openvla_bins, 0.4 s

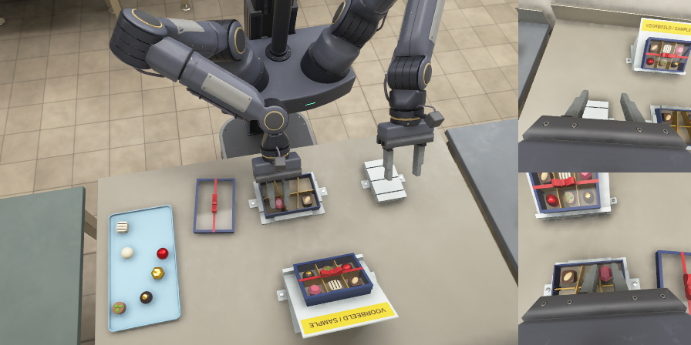R 51 73 859, 10 89 44, -98 16 -11, 24. L 335 0 797, 10 92 37, -98 15 -11, 60. Camera 851, 3 -45 -89

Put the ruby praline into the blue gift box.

119 131 130 128 128 128 51 128 128 128 128 128 128 138
